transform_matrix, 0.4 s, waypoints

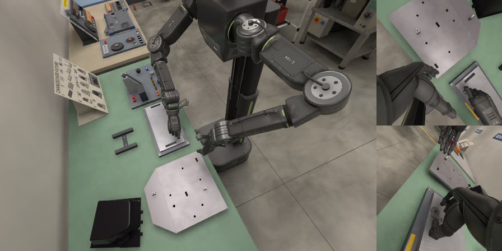R 409 185 917, 9 -2 -100, 24 97 0, 23, tips 13 15 91, 13 64 92, 6 37 63, -8 33 56, -18 33 50. L 352 332 1021, 23 -84 -48, -17 -52 83, 81, tips 13 11 103, 17 -89 104, 3 -90 105, -11 -90 102, -24 -88 86. Base. Camera 469 699 1701, -13 -56 -82, -92 38 -11
right matrix: -0.967 0.241 0.087 0.409 0.240 0.971 -0.023 0.185 -0.090 -0.002 -0.996 0.917; gripper: 0.023; thumb: 0.013 0.015 0.091; index: 0.013 0.064 0.092; middle: 0.006 0.037 0.063; ring: -0.008 0.033 0.056; little: -0.018 0.033 0.050
left matrix: 0.958 -0.166 0.232 0.352 0.113 -0.525 -0.844 0.332 0.262 0.835 -0.484 1.021; gripper: 0.081; thumb: 0.013 0.011 0.103; index: 0.017 -0.089 0.104; middle: 0.003 -0.090 0.105; ring: -0.011 -0.090 0.102; little: -0.024 -0.088 0.086
base: 0.000 0.000 0.000

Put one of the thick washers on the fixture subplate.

right matrix: -0.965 0.249 0.083 0.409 0.248 0.968 -0.025 0.185 -0.087 -0.004 -0.996 0.903; gripper: 0.014; thumb: 0.014 0.020 0.091; index: 0.014 0.056 0.092; middle: 0.005 0.037 0.062
left matrix: 0.961 -0.160 0.228 0.352 0.109 -0.536 -0.837 0.332 0.256 0.829 -0.497 1.021; thumb: 0.013 0.010 0.103; middle: 0.004 -0.089 0.105; ring: -0.010 -0.089 0.103
